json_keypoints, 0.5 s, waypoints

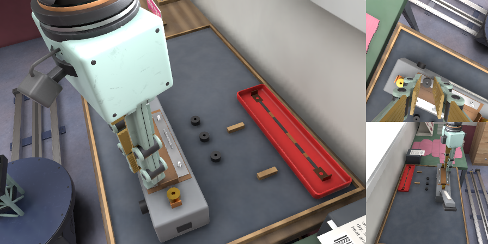R 557 -507 889, 0 0 -100, -33 94 0, 27. Camera 562 -781 1245, 16 67 -72, 94 -34 -11
{"arm": {"points": [557.0, -507.3, 1008.6, 565.0, -529.0, 888.6, 549.4, -484.9, 888.7]}}

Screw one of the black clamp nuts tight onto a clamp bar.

{"arm": {"points": [557.4, -507.4, 1008.6, 578.7, -516.7, 888.6, 536.0, -497.5, 888.7]}}
